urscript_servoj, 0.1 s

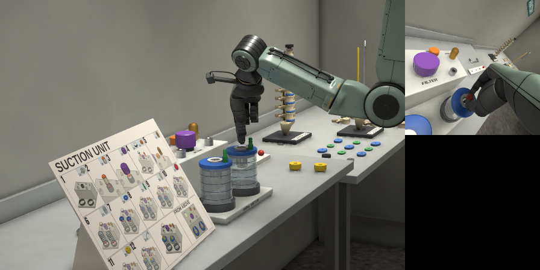R joints -1 1 116 -35 -100 59, 509 -100 175, 0 0 -100, 36 -93 0, 6, tips 20 39 148, 21 75 149, 8 54 78, -13 51 69. Torso joints 779. Base. Camera -27 1564 568, 35 -91 -22, -93 -35 -4
servoj([-0.0241, 0.0140, 2.0160, -0.6152, -1.7436, 1.0325])
rq_move(241)
set_thumb([0.020, 0.039, 0.148])
set_index([0.021, 0.075, 0.149])
set_middle([0.008, 0.054, 0.078])
set_ring([-0.013, 0.051, 0.069])
set_torso([0.779])
set_base([0.000, 0.000, 0.0000])

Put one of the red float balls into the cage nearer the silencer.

servoj([-0.0252, 0.0124, 2.0051, -0.6131, -1.7344, 1.0409])
rq_move(255)
set_thumb([0.021, 0.043, 0.147])
set_index([0.021, 0.072, 0.148])
set_middle([0.008, 0.053, 0.078])
set_ring([-0.013, 0.050, 0.070])
set_base([0.000, 0.000, -0.0005])
